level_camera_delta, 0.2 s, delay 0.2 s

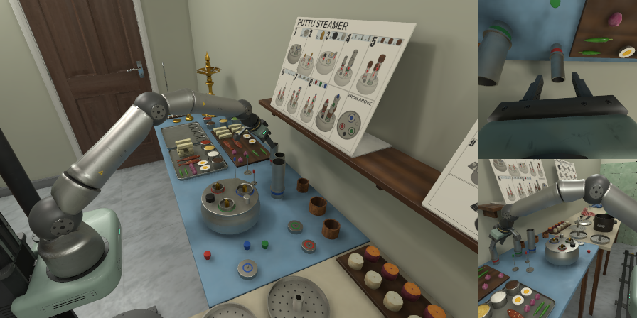R 108 540 1013, 49 82 30, -52 0 85, 58. Base. Camera 1510, -2 52 85, 100 4 0

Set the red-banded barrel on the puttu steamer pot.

R522539515 B500500500
